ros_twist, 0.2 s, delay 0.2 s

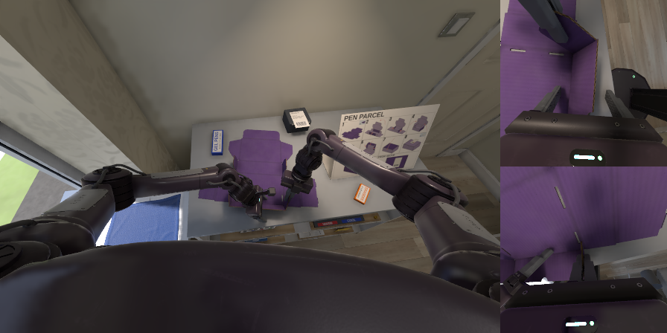R 408 -129 836, -33 19 -92, -21 -97 -13, 2. L 365 -35 801, 0 -44 -90, -100 0 0, 85. Base. Camera 124 5 1537, 52 4 -86, 8 -100 0

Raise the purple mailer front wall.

right_twist: {linear: {x: 0.003, y: 0.002, z: 0.006}, angular: {x: 0.00, y: 0.00, z: 0.00}}
right_gripper: {position: 0.000}
left_twist: {linear: {x: -0.002, y: -0.001, z: -0.001}, angular: {x: 0.00, y: 0.00, z: 0.00}}
left_gripper: {position: 0.043}
cmd_vel: {linear: {x: 0.000, y: 0.000}, angular: {z: 0.00}}
